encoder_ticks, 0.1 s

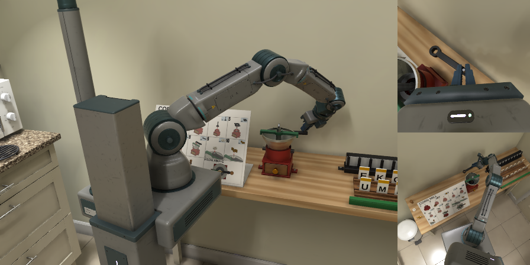R joints 41 62 11 63 36 60 70, 687 -262 145, 38 53 -76, 81 -58 1, 7. Torso joints 584. Base. Camera -681 -590 727, 78 49 -39, 51 -86 -6
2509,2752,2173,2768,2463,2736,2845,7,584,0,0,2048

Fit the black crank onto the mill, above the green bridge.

2529,2680,2164,2803,2471,2757,2878,0,584,0,0,2048
